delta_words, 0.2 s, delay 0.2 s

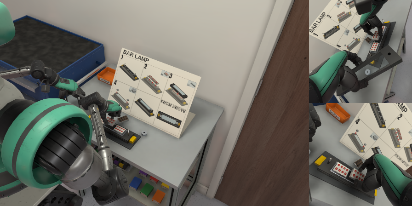R -157 864 830, 1 100 0, 53 0 85, 14, tips 15 26 124, 16 65 125, 7 45 63, -10 43 56, -22 42 51. L -330 829 893, 1 100 0, -94 1 -33, 47, tips 15 -16 124, 23 -78 125, 7 -78 125, -10 -43 56, -22 -42 51. Base. Camera 939, 3 67 74, 100 -5 0

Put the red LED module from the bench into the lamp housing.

R right 1 down 5 tipaway 0 close 14t502519495i503482494m500500500r500500500l500500500 L right 0 close 15t504458485i498523495m499521494r500501500l501500500 B500500500
